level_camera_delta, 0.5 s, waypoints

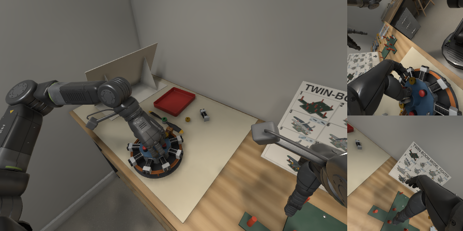R 221 323 131, 0 100 0, 67 0 74, 96, tips 15 -12 123, 21 106 124, 4 106 125, -13 107 122, -28 104 102. L -103 435 313, 10 97 21, -65 -9 76, 32, tips 15 -23 124, 24 -70 125, 6 -70 125, -10 -40 66, -22 -39 60. Base. Camera 1398, -5 68 73, 100 8 0

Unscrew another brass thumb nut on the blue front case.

R500500500 L500524496500500500501t500499500i500500500m500501500l500500500 B500500500
